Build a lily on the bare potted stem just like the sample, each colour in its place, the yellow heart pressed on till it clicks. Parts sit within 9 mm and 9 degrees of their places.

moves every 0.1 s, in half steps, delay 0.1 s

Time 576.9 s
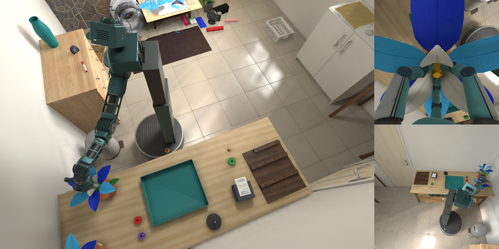C566 R358807281500600500565500576017t500484651i515509651m485509651e383764358

R500512500i470488480m529485479
R500516500i470488480m529485479
R498518501i470488480m529485480
R500518500i470488480m529485480
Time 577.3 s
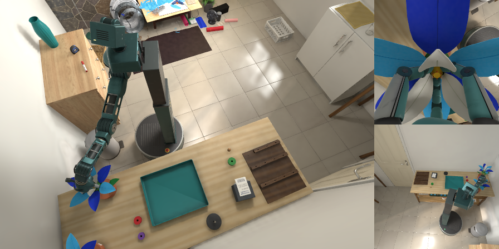C566 R358810281500600500565500576017t500484651i515509651m485509651e383765358

R500522500i470488480m529485480
R500530500i470488480m529485479
R500536500i470488481m529485480
R500538500
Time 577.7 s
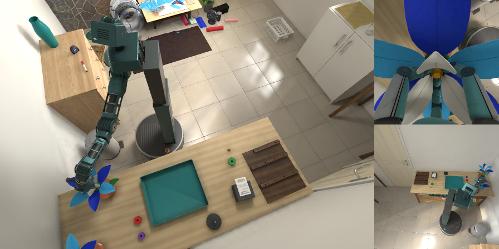C566 R358811281499600498565502576017t500484651i515509650m485509651e383765358

hold
R500528500
R500516500
R500508500
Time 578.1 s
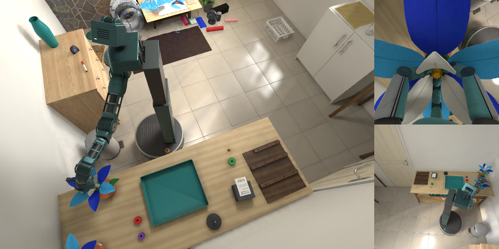C566 R358810281500600499565501576017t500484651i515509650m485509651e383765358

R500504500
R500502500
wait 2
R500500500
R500496500
hold
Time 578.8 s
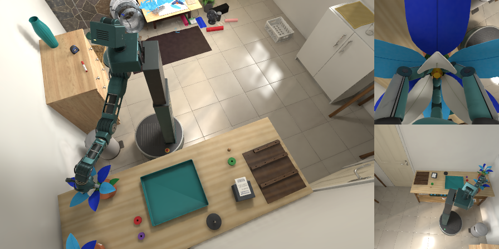C566 R358810281500600500565500576017t500484651i515509651m485509651e383765358

R500496500
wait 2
Rt500511495i485491492m515491492
Rt500499500i499500500m501500500
Ri501500500m499500500
Rt500499500i501501500m499501500
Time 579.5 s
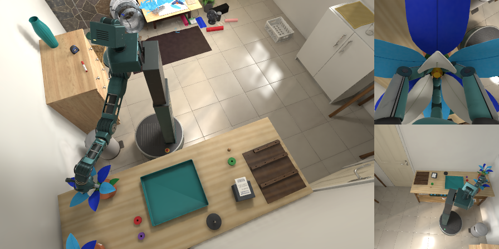C566 R358810281500600500565500576021t500482651i517510652m483510652e383765358

R500498500t500499499i501501499m499501499
Rt500498499i501501499m499501499
hold
Rt500499500
R501492502
R500476500t500498501i501501501m498501501
